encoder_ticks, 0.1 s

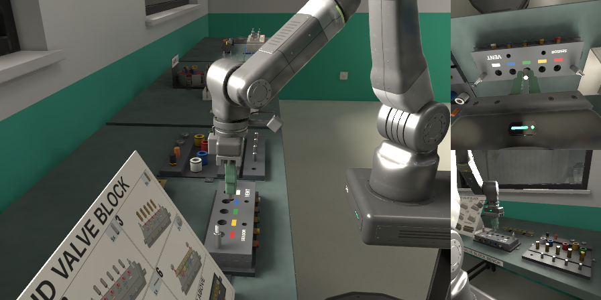R joints -33 32 94 -1 53 34, 472 187 925, 1 -1 -100, 1 100 -1, 11. Torso joints 432. Base. Camera 413 902 1316, 9 -91 -40, -100 -9 -1
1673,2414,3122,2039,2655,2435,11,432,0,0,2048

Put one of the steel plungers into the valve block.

1624,2451,3062,2043,2677,2481,0,432,0,0,2048
